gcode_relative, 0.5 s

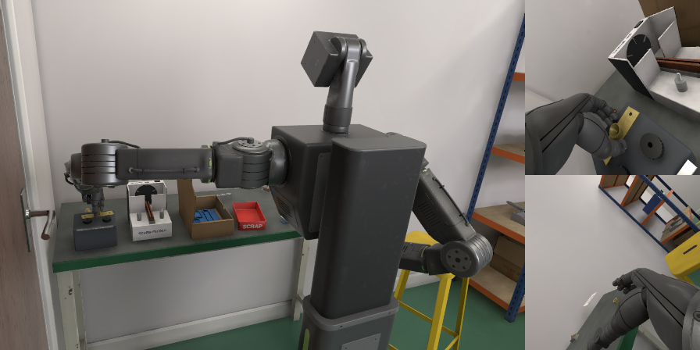R 289 -261 90, 96 28 5, 28 -96 4, 81, tips 13 -10 103, 18 89 104, 3 90 105, -11 90 102, -24 88 86. L 507 530 91, 0 0 -100, -98 21 0, 31, tips 12 -19 104, 20 -65 105, 6 -61 105, -9 -34 52, -18 -33 48. Base. Camera -693 540 653, 85 -41 -34, -40 -91 8

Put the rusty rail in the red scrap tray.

T1 G91 G1 X0.1 Y-0.2 Z-0.1
T2 G91 G1 X-5.9 Y-47.8 Z39.0 A3.0 B-4.5 C-23.7 S29.1
T2 M100 (index) 0.0 4.4 0.0
T2 M100 (ring) 0.0 0.1 2.0
T2 M100 (little) -0.1 0.9 0.7
